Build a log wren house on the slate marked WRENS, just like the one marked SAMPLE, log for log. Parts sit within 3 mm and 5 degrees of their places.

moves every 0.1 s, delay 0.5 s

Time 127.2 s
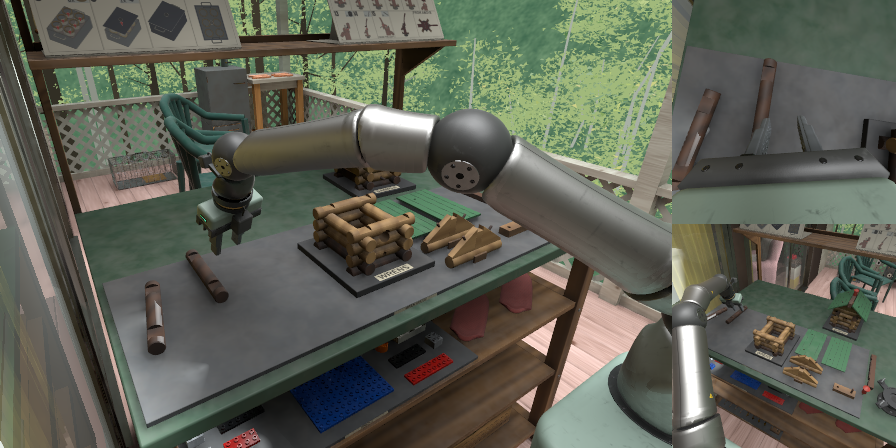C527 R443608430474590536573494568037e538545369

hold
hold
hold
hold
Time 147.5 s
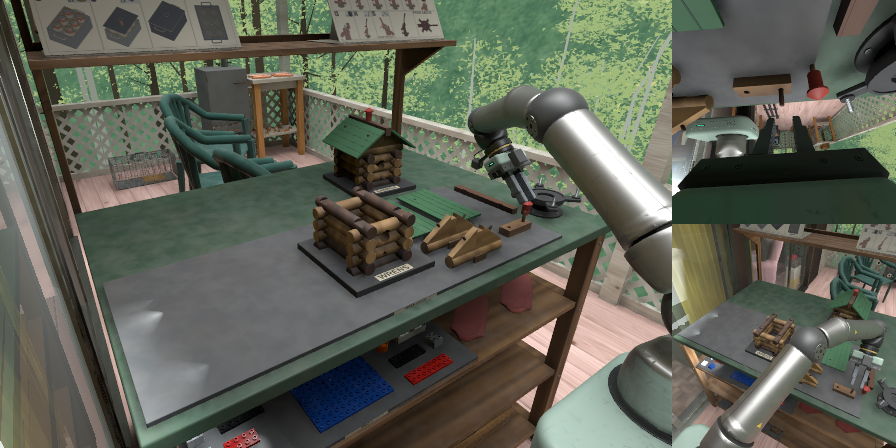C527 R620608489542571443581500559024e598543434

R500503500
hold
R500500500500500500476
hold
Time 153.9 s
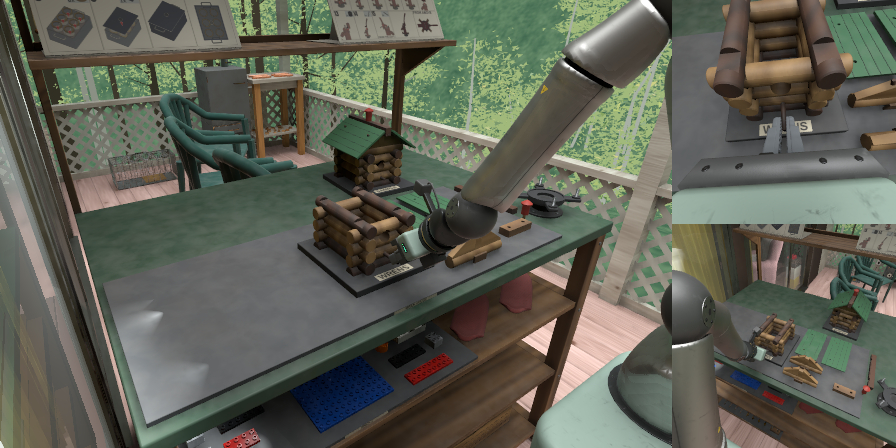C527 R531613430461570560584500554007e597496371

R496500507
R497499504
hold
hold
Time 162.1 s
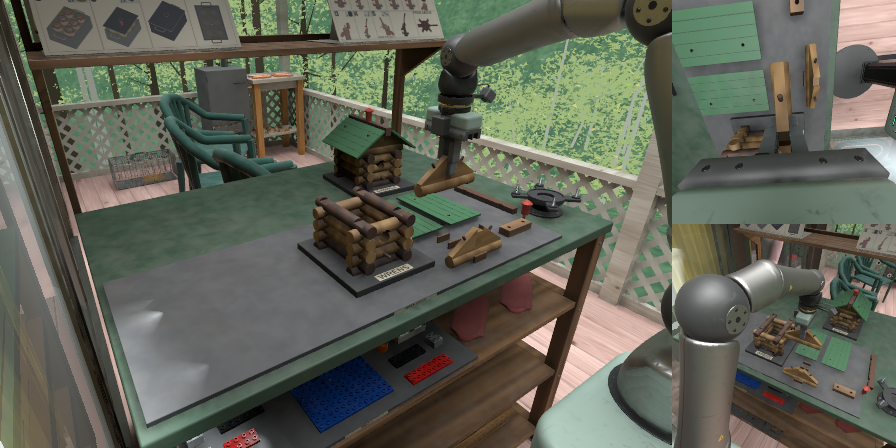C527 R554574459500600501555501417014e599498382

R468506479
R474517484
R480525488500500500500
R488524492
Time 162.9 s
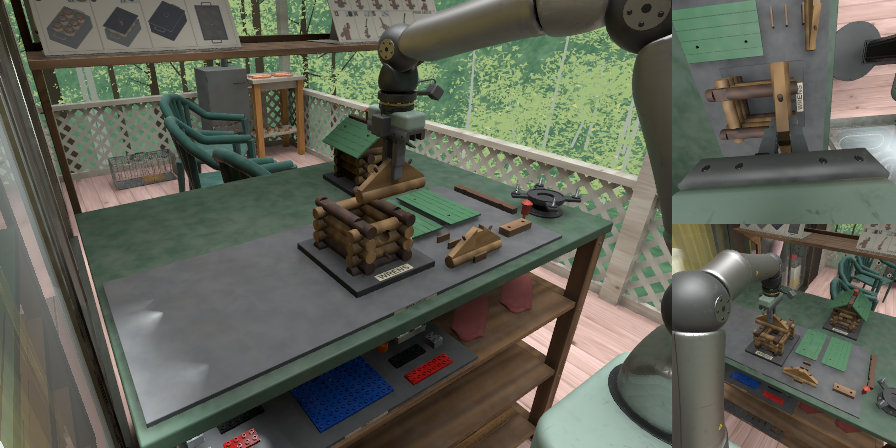C527 R526579441500600500555500417014e590500378

hold
hold
hold
hold
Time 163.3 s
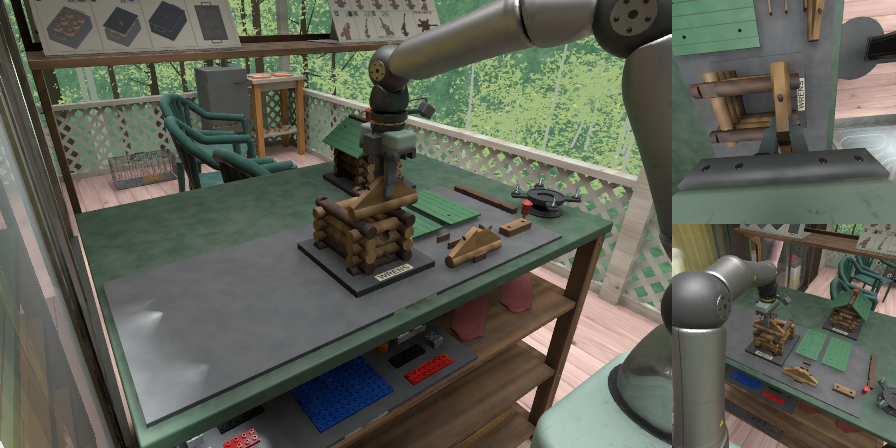C527 R525582440500600500555500416014e588501379

R499503499
R498506498
R498507498
R500507499
R500508500
R500507500
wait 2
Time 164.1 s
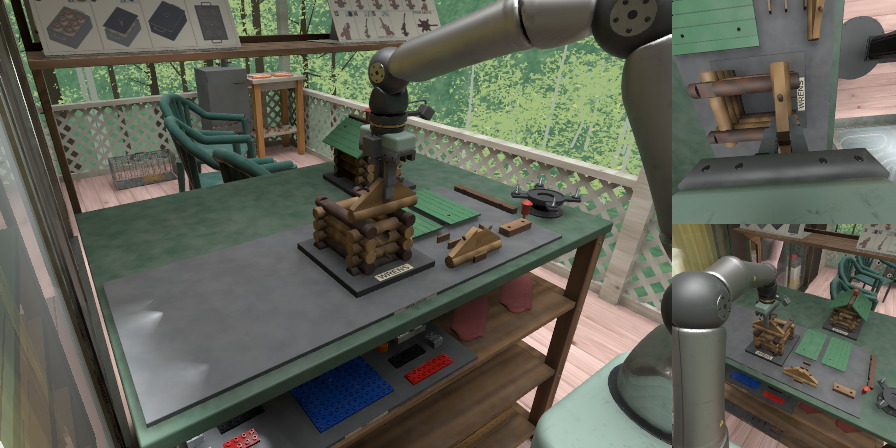C527 R525584440500600500555500416014e588501379

hold
R500500500500500500510
hold
hold
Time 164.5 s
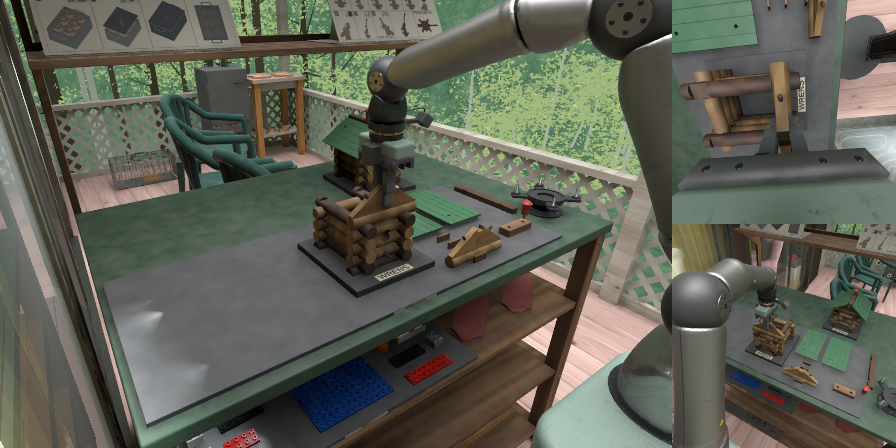C527 R525587440500600500555500416014e587502379

hold
hold
hold
R500493500
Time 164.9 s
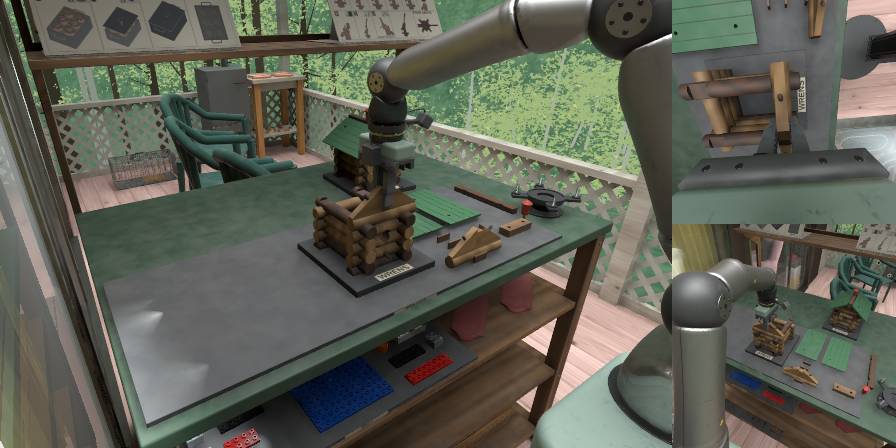C527 R525587440500600500555500416024e587502379

R500484500
R502475500
R506472501
R514477503
R522487505500500500503
R533497508
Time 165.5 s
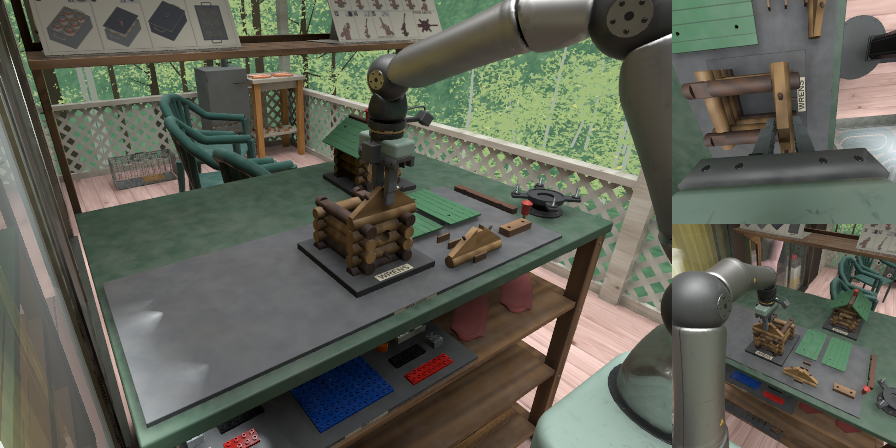C527 R525583440500600500555500416024e588501379

R542505510
R546511510
R546515510
R544519510499500500500
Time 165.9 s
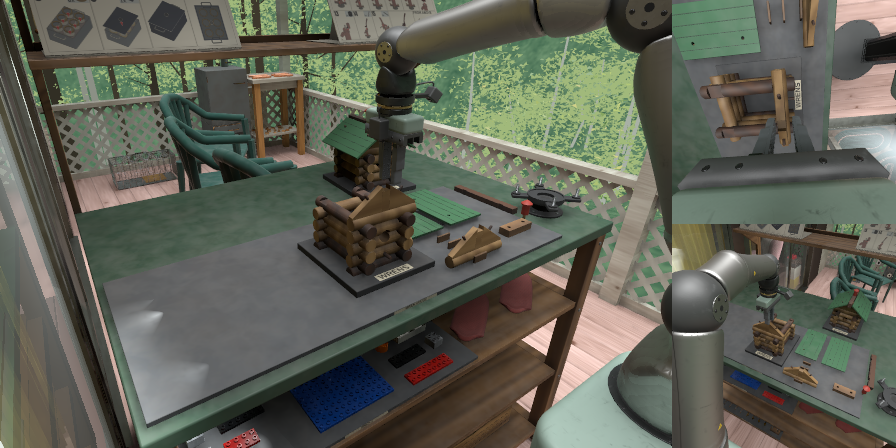C527 R530574441500600501555500417027e593499377

R542524509
R539530509
R536533508
R533534507
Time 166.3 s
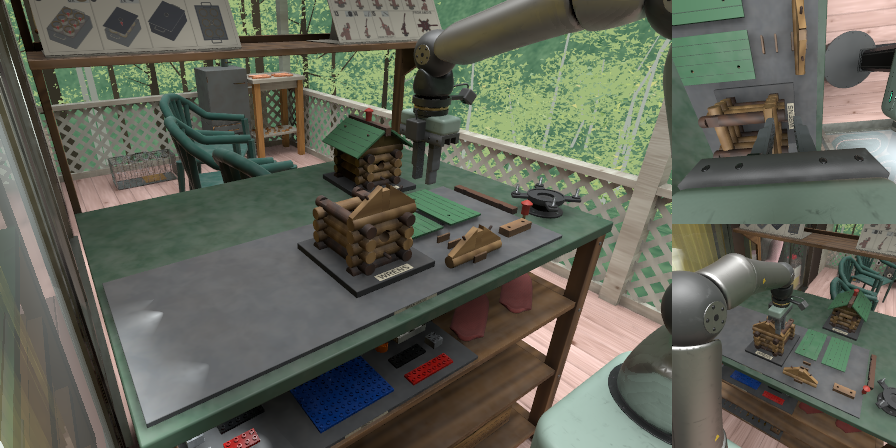C527 R550578445500600500555501417027e601496374

R531532507
R523524505
R514514503
R507506501
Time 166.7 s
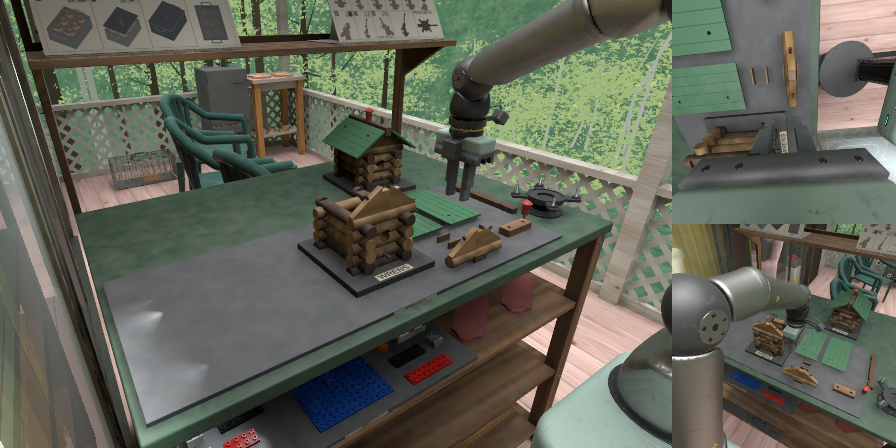C527 R567591449499600500555500417027e605495375

hold
hold
hold
hold
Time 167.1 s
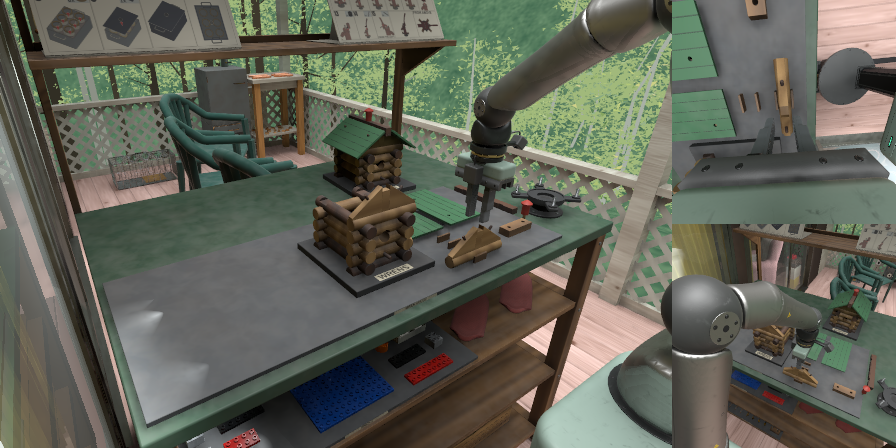C527 R578601451500600500555500417027e605496379

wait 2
R500506501
R500513502500499500500
R500517501
R500518501
R500518500
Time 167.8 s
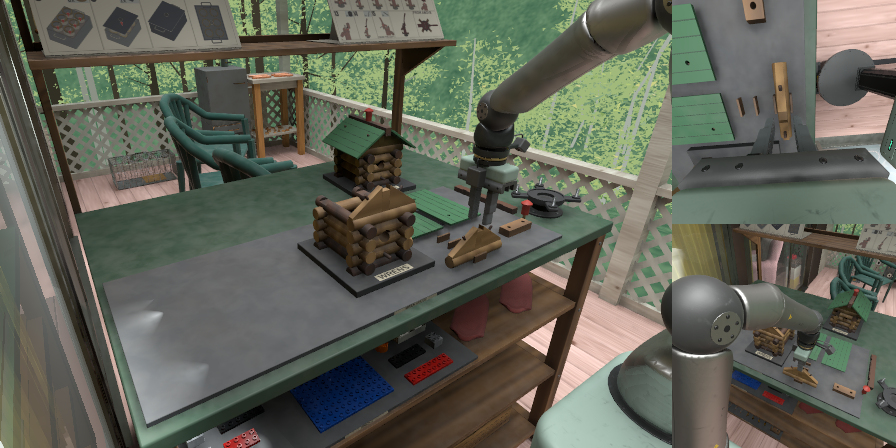C527 R578602451500600500555500417027e605496379

R500517500
R500514500
R500511500
R500506500
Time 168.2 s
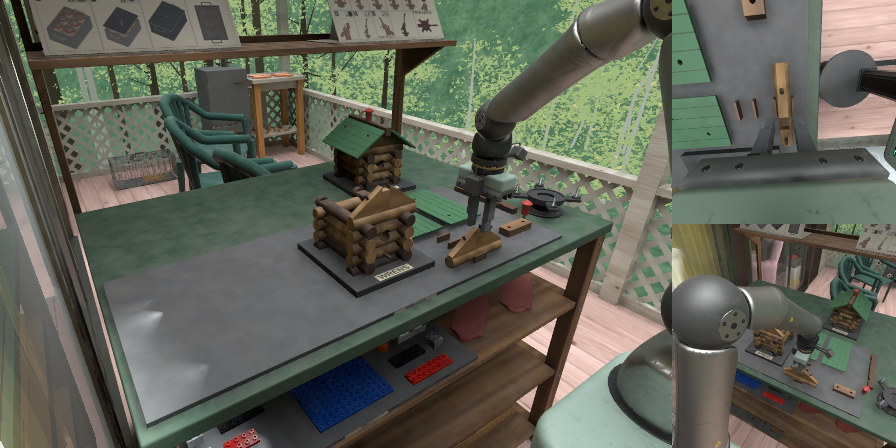C527 R578609452500600500556500417027e603498382

hold
R500501500
R500500500500500500480
hold
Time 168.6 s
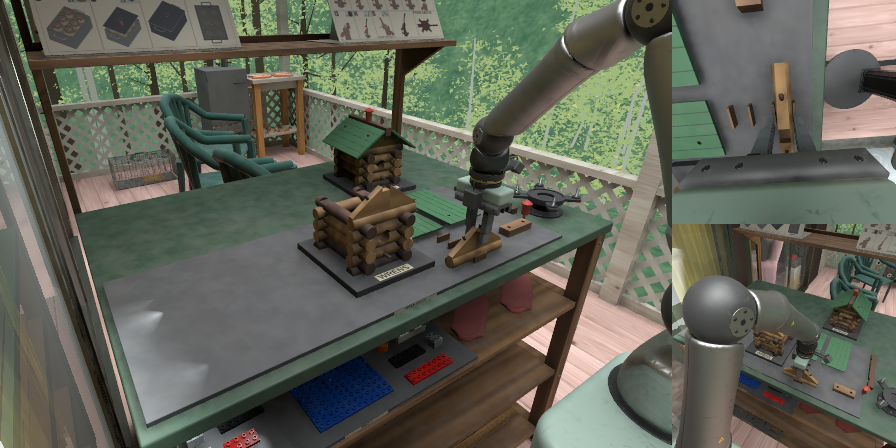C527 R578615452500600500556500417027e601499385

R500500499
hold
R500500500
hold
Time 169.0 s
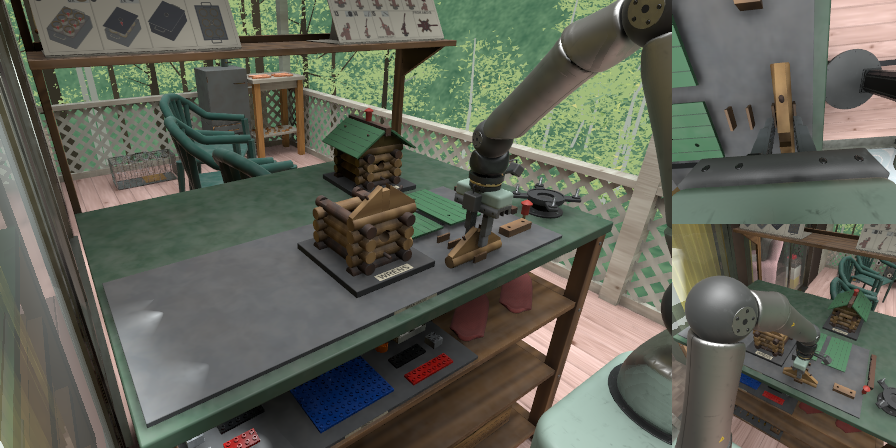C527 R578616452500600500556500417013e601499386

hold
R500492500
R500481500
R500467500
R500455500
R498449501
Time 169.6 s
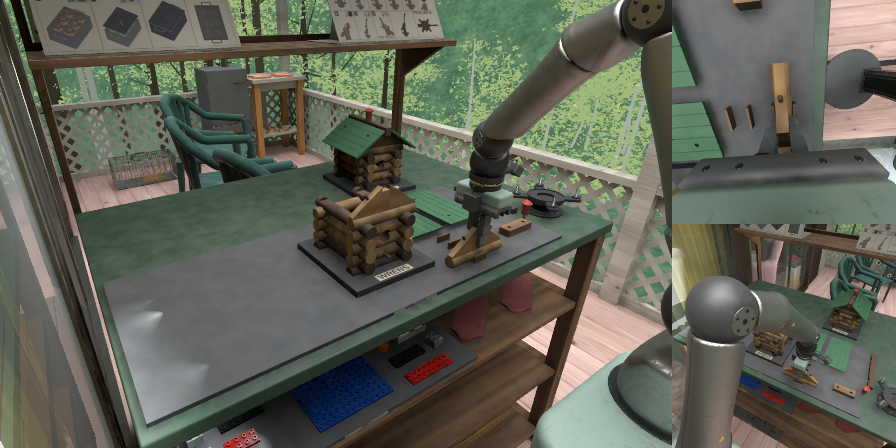C527 R578615452500600499556500417013e601499386

R495448501
R489449503
R482451504
R474456506
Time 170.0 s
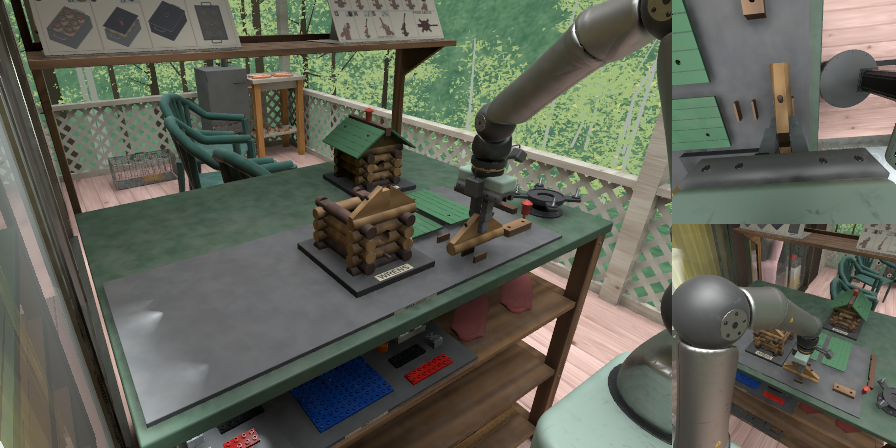C527 R578602452500600500556500417014e605496379

R467462507
R459469508
R455475509
R452483510
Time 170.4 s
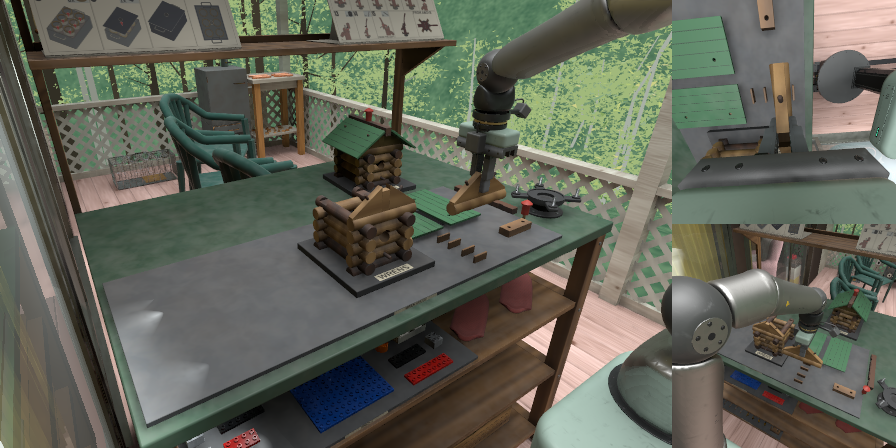C527 R573579453500600500556500417014e608494374

R449488511
R448492511
R449494511
R449499511
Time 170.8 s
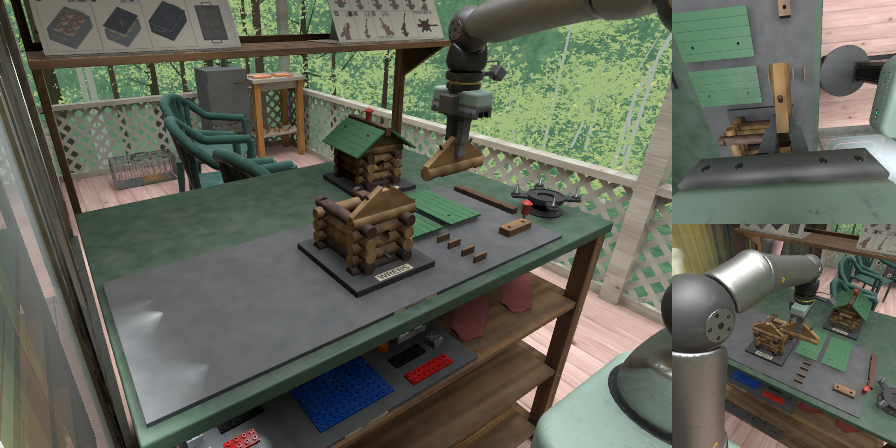C527 R557565457500600499556500417014e601497378

R449506511
R454517510
R460527508
R470536506
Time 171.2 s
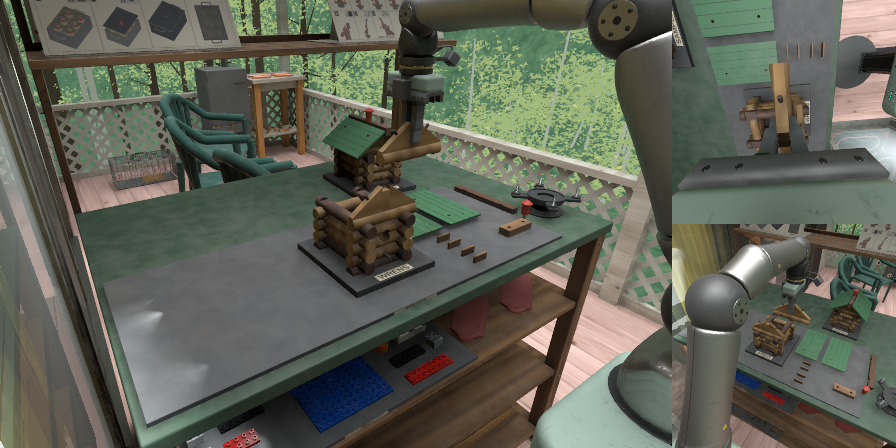C527 R534560461500600499556499417014e587505389

R479541505
R487534503
R493522501
R498509500
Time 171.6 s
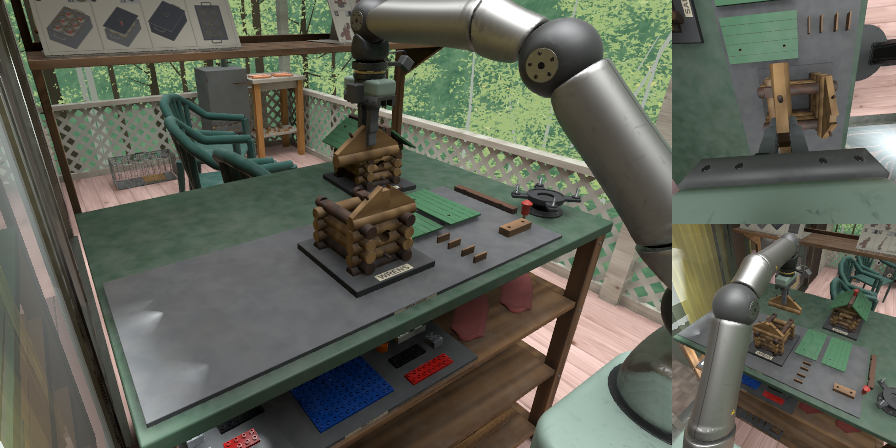C527 R513567466500600499556499417014e573519398

R500503500
hold
hold
hold
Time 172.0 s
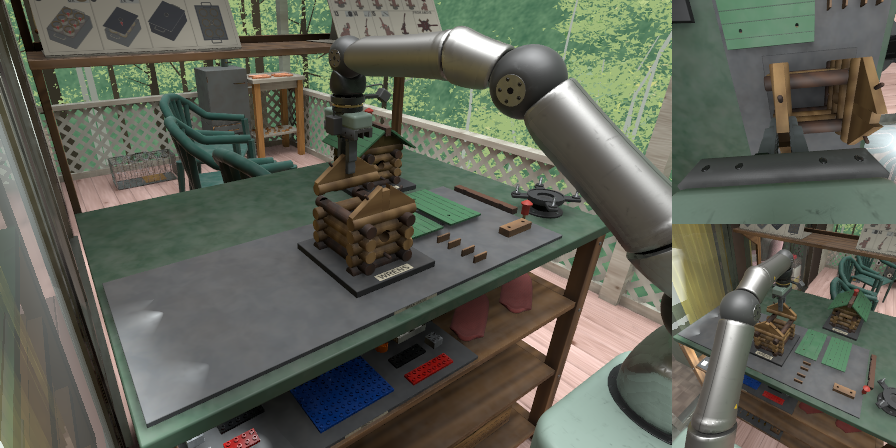C527 R507582467500600499556500417014e568524400

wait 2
R500504500
R500509500500501499500
R500511500
R500510500
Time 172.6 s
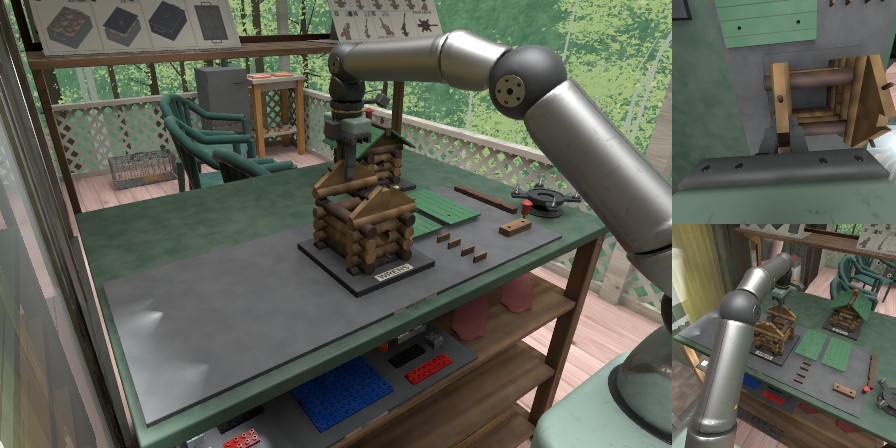C527 R507583467500600499556500417014e568524400

hold
R500501500
R500500500
hold
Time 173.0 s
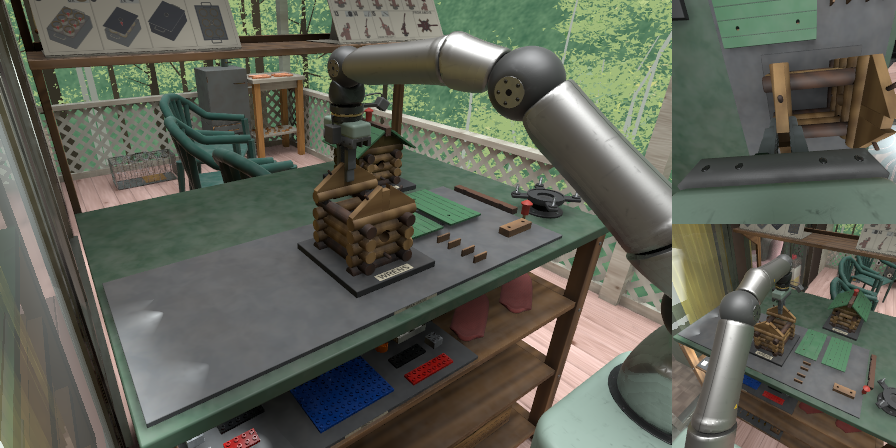C527 R507586467501600499555499417014e568524400

R500500500500500500510
hold
hold
hold
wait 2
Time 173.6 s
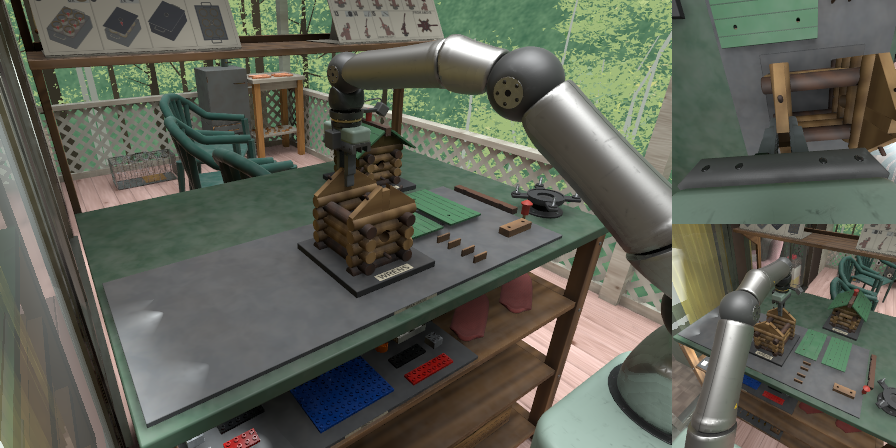C527 R507587467501600499555499417014e568524400

R500492500
R500483500
R502474501500501500500
R504472503500503500507
R509481507500506500500
R514494511500510500508
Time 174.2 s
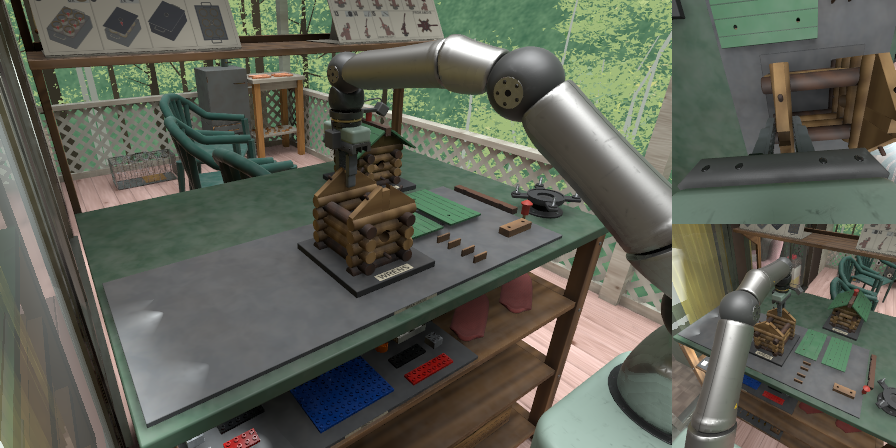C527 R507586467501600500555499417024e568524400

R520505516500514500500
R525512519500517500509
R526516520500518500500
R526516520500518500508
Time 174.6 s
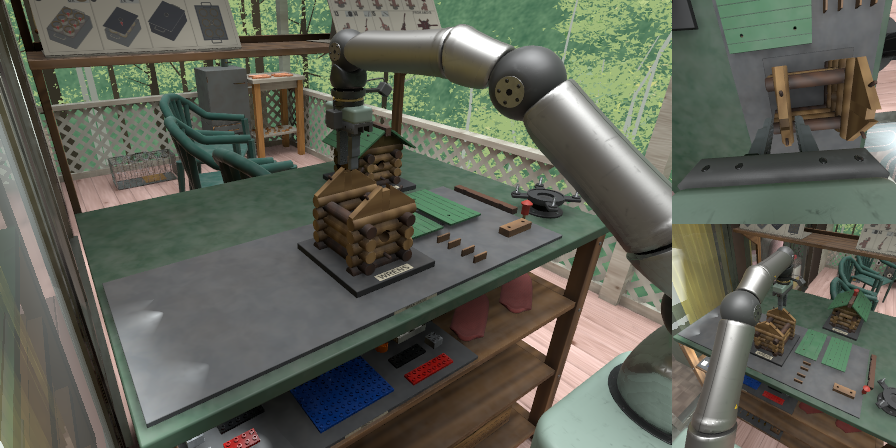C527 R509576468500600500551499414031e569524401

R527516520500518500500
R527516520500518500509
R526515520501518500500
R526515520501518500509
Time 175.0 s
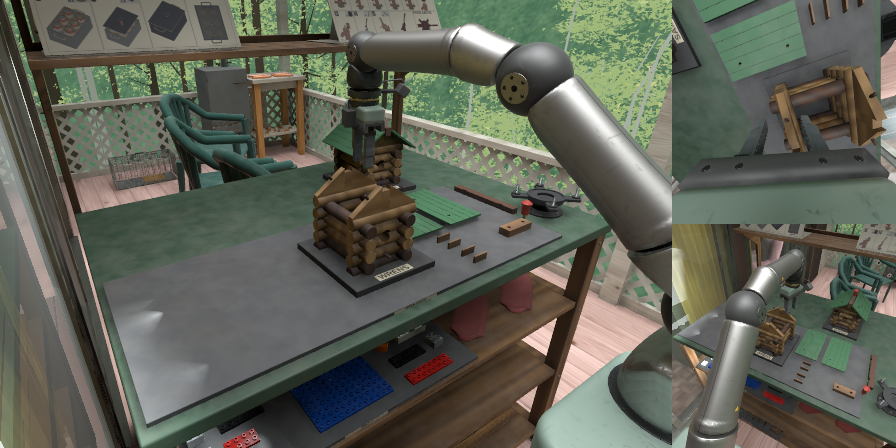C527 R519580476500600499529499404048e572523403

R527515520500519500500
R527516520500519500508
R526516521500518500500
R526515520500518500509
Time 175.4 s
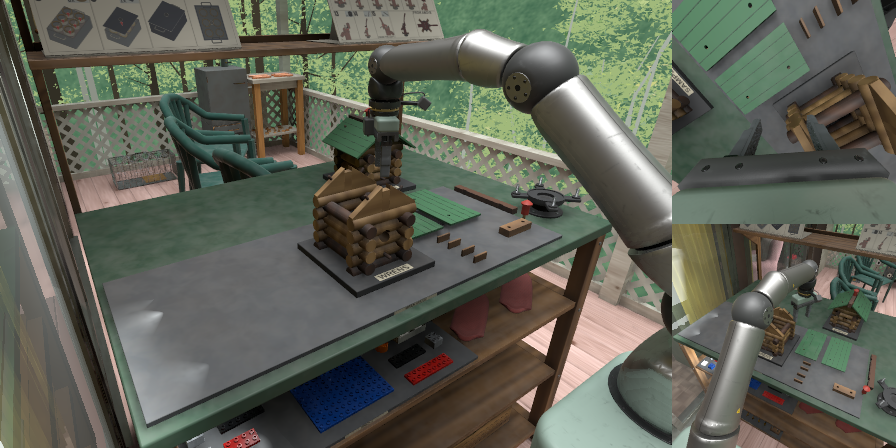C527 R532588486500600500497500400074e575523407

R526515520501518500500
R526515520501518500508
R526516520500518500500
R526516520500518500509
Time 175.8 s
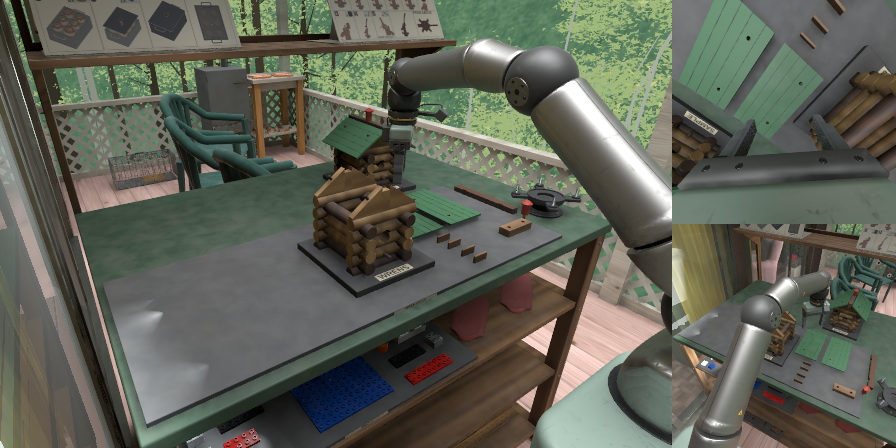C527 R543594494500600499472499404082e578526412

R526516520500518500500
R526517520500518500500
R524519518501518500500
R521519516501517499500
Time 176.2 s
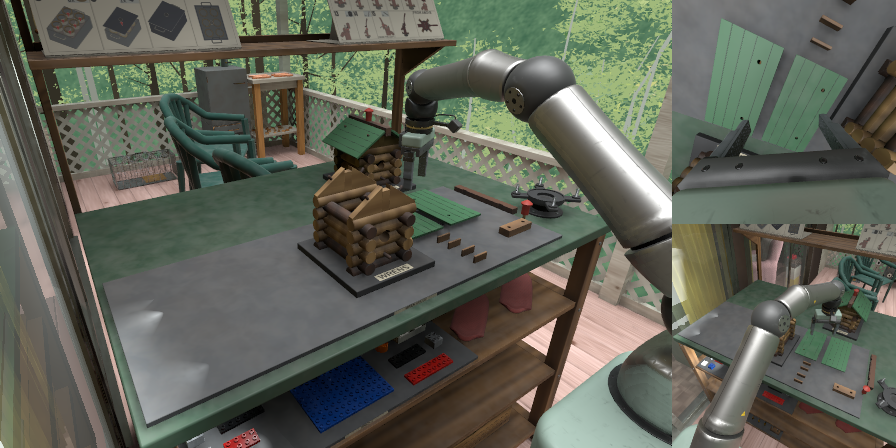C527 R554601503500600500447500415099e580530417

R515515512500513500500
R509511507500508500500
R505505503
hold
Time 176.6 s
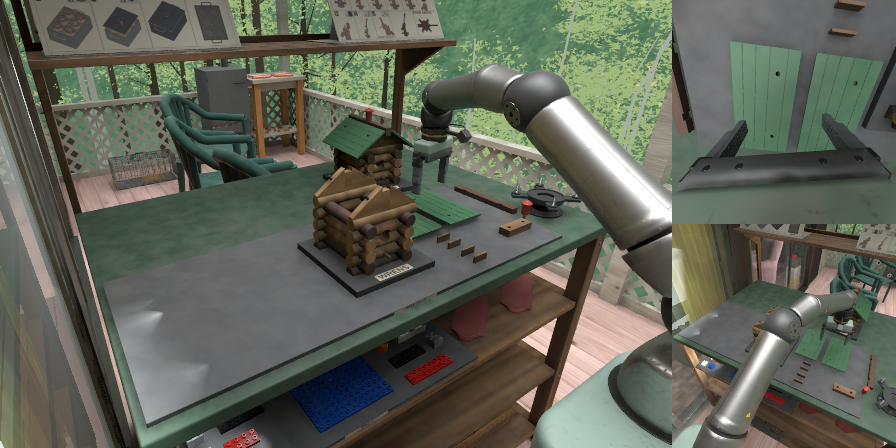C527 R566609512500600500425500434108e583536424

R500500500
hold
hold
hold
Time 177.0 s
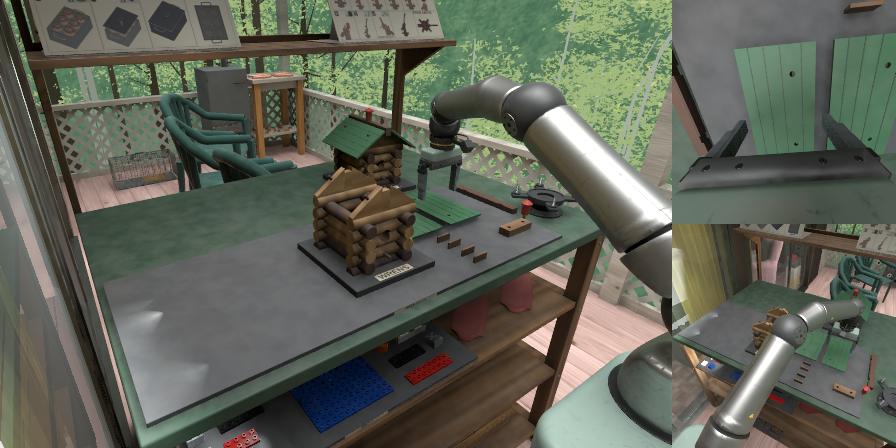C527 R570613515500600500417500445108e585540427

hold
R499507500
R499515500
R498519500
R498518500
R499516500
R501512501
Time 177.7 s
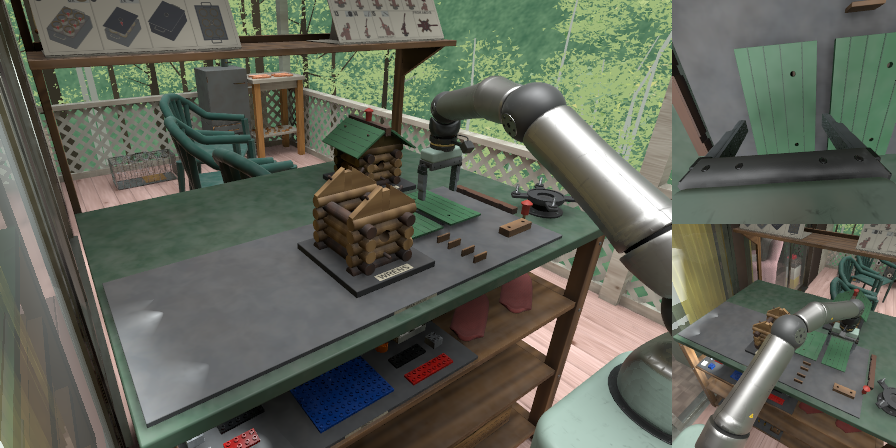C527 R570614515500600500417500444108e584540427

R503508502
R505507502
R504507502
R503506502
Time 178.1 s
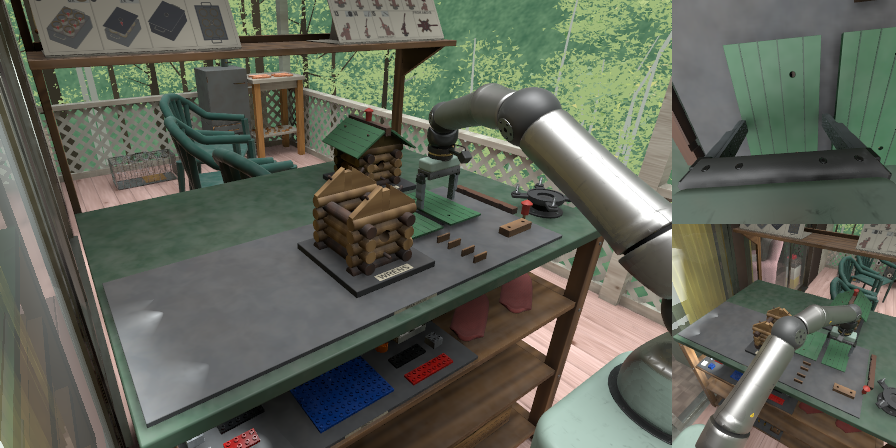C527 R570622515501600500417500444108e583543428

hold
R501505500
hold
R500504499499500502497
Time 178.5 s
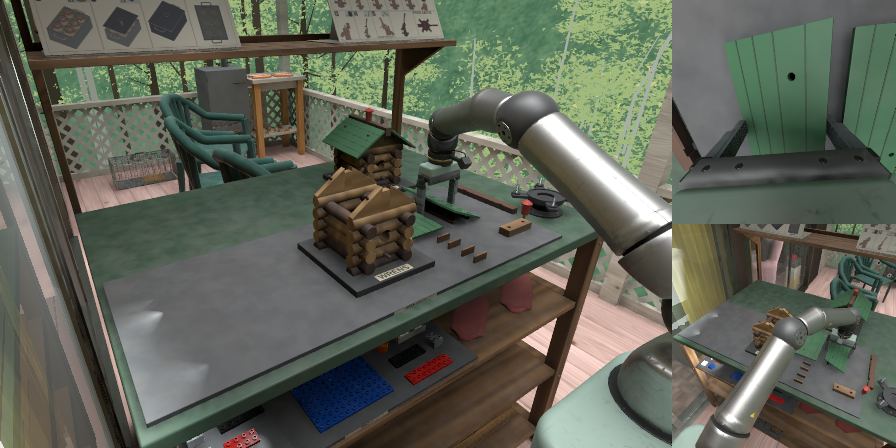C527 R571624516501600501417502444108e584543429

hold
hold
hold
hold
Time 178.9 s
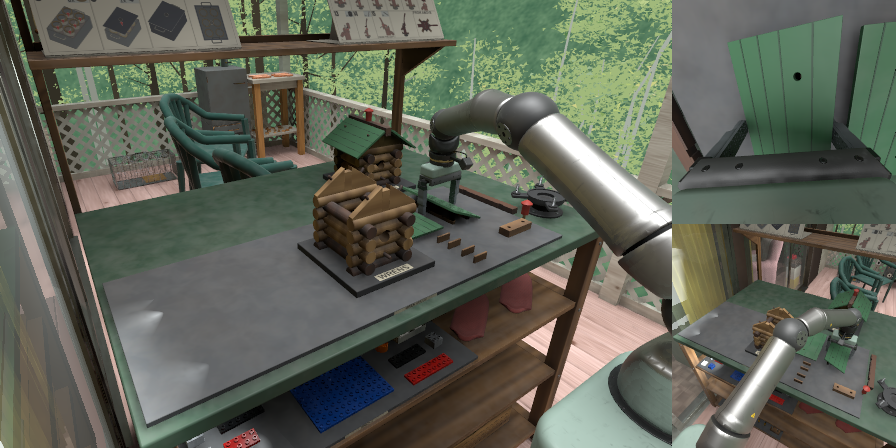C527 R572624517502600501417502444108e584544429

hold
R499502500499501500504
hold
R500501500
hold
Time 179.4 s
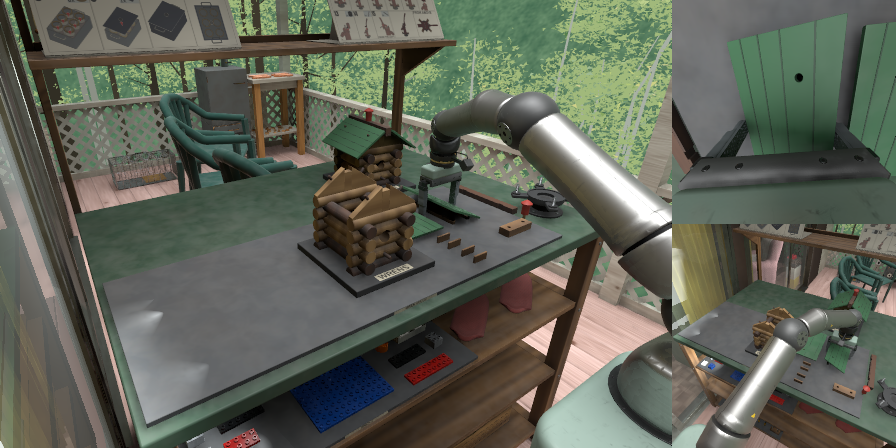C527 R572625517500600501417501444106e584544429

R500500500500500500497
hold
R500500500500500500497
R500500500500500500497
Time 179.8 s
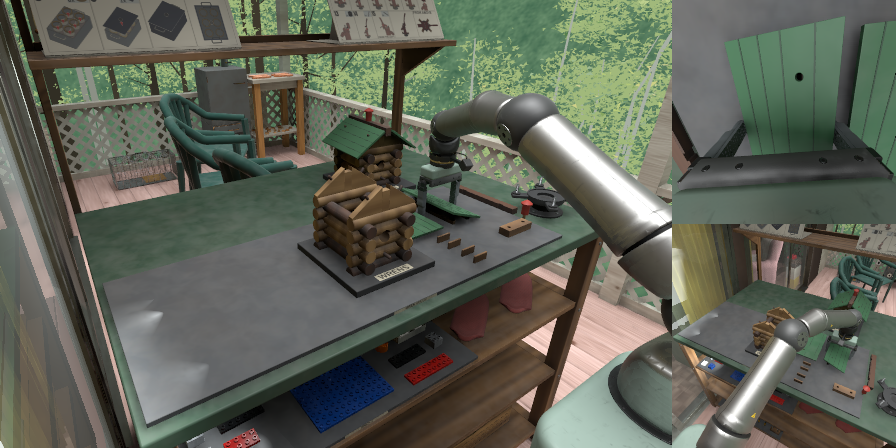C527 R572625517500600500417500445110e584544430

R500500500500500500497
R500500500500500500497
R500500500500500500497
hold
R500500500500500500497
R500499500
R500492500
R500482500
R499467499500498500500
R497456496500496500500
R493452492499492500500
R488456488498488500500
R485466485498485500500
